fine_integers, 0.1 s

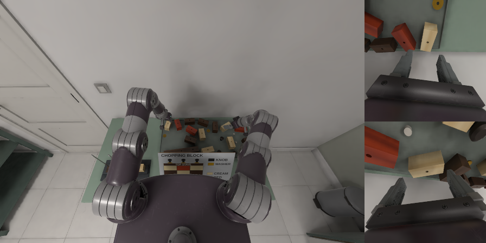R 598 -378 88, 44 28 -85, -53 85 0, 94. L 600 116 149, 36 -8 -93, 21 98 0, 56. Base. Head 0 54. Camera 18 -2 940, 58 0 -81, 0 -100 0
59807,-37752,8774,-7142,25028,2072,9400,59950,11553,14917,2977,27493,-576,5562,0,0,0,-12,9483

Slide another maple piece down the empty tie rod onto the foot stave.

59783,-37782,8779,-7138,25012,2073,9400,59921,11628,14739,2978,27480,-562,5562,-9,-8,0,7,9485
